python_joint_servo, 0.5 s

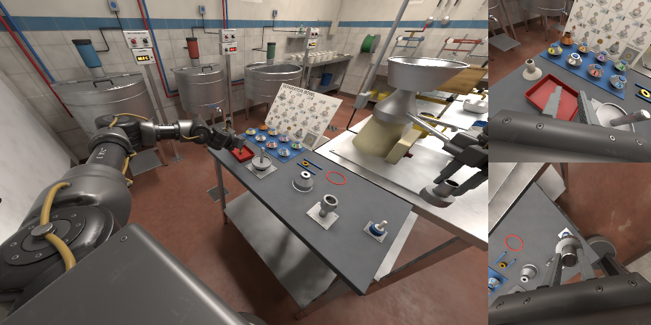R joints 132 9 -145 74 -56 51 -163, 619 -227 271, 0 0 -100, -73 -69 0, 28. L joints 83 62 -97 97 -24 -32 -73, 698 444 114, 84 3 -54, 3 -100 1, 31. Torso joints 746. Base. Camera 120 47 571, 64 42 -65, 55 -84 0
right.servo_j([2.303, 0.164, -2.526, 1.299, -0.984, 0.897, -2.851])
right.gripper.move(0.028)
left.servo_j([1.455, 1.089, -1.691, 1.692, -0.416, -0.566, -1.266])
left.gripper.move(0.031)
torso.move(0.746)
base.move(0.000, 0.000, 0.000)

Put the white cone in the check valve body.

right.servo_j([2.305, 0.164, -2.526, 1.299, -0.985, 0.898, -2.851])
right.gripper.move(0.000)
left.servo_j([1.617, 0.986, -1.647, 1.913, -0.736, -0.679, -1.009])
